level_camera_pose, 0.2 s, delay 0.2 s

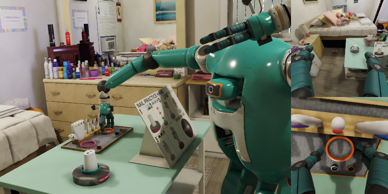R -240 535 1563, -1 100 -1, 27 1 96, 82, tips 0 -50 146, 12 49 147, -12 49 147. L 160 55 744, -90 37 23, 30 15 94, 126, tips 0 75 145, 12 -74 147, -12 -74 147. Base. Camera 564, -1 23 97, 100 5 0
R440634641499600499527501596082t500500500i500500500m500500500 L540514436410537523530515594126t500500500i500500500m500500500 B500500500

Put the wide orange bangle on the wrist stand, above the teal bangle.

R440635641498600499527501596076t500505500i500496500m500496500
